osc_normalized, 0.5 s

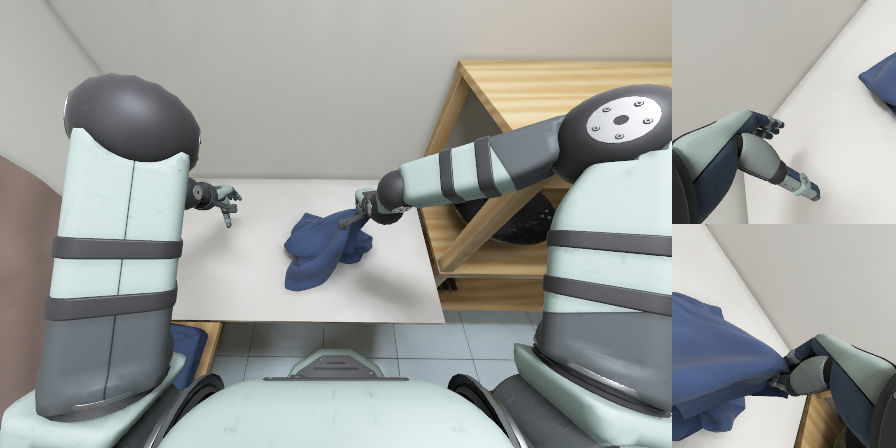R 519 -70 160, 11 0 -99, 98 15 11, 0, tips 12 30 105, 18 44 106, 3 43 107, -10 38 103. L 536 299 151, -1 0 -100, -100 0 1, 81, tips 13 10 103, 18 -89 104, 3 -89 105, -11 -90 102. Base. Head 0 54. Camera 128 1 660, 58 0 -82, 0 -100 0

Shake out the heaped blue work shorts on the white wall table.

[0.017, 0.053, 0.384, 0.042, -0.225, 0.000, 1.00, 0.000, 0.000, 0.000, 0.000, 0.000, 0.000, 0.000, 0.000, 0.000, 0.000, 0.000, 0.000, 0.000, 0.000, 0.000, 0.000, 0.000, 0.000, -1.00, 0.000, 0.000, 0.000, 0.000, 0.000, 0.000, 0.000, 0.000, 0.000, 0.000, 0.000, 0.000, 0.000, 0.000, 0.000, 0.000, 0.000]
